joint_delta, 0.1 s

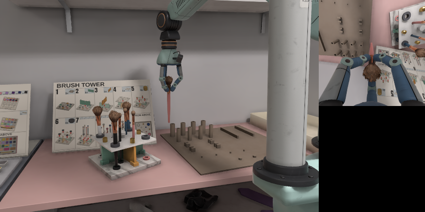R joints -23 38 74 -1 64 -48, 551 232 246, 0 2 -100, 33 94 1, 10, tips 0 -13 146, 11 6 146, -13 8 146. Torso joints 313. Base. Camera -365 461 369, 96 -20 -20, -21 -98 -2

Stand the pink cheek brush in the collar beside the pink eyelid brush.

R454460565496478493490t500510495i487493493m513493493 B500500500
